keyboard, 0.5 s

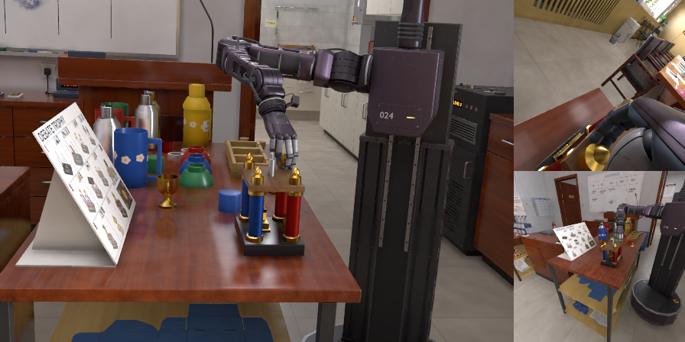R 79 317 1403, 0 100 1, 39 1 -92, 28, tips 11 18 104, 20 59 105, 5 59 104, -8 34 51, -18 33 46. Base. Camera 1245, 1 23 97, 100 -5 0

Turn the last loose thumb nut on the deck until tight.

> d1 r1 q49 x21 thumb 1 6 0 index 0 -5 1 middle 0 -5 1 ring 0 0 4 little 0 0 4
